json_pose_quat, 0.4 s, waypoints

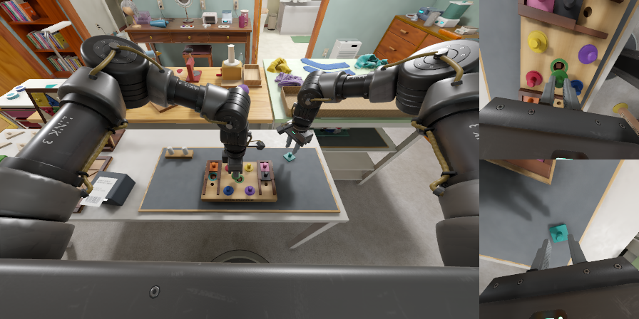R 597 -223 84, 0 0 -100, 85 53 0, 33. L 458 19 100, -1 0 -100, -100 -1 1, 16. Base. Head 1 53. Camera 125 0 624, 60 1 -80, 2 -100 0
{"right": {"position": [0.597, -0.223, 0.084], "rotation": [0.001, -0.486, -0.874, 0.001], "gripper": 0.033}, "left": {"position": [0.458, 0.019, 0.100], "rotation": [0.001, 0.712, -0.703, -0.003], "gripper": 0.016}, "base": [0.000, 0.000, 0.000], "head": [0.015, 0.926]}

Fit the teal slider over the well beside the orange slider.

{"right": {"position": [0.600, -0.231, 0.075], "rotation": [0.001, -0.471, -0.882, 0.001]}, "left": {"position": [0.461, 0.008, 0.097], "rotation": [0.001, 0.711, -0.703, -0.001], "gripper": 0.009}}
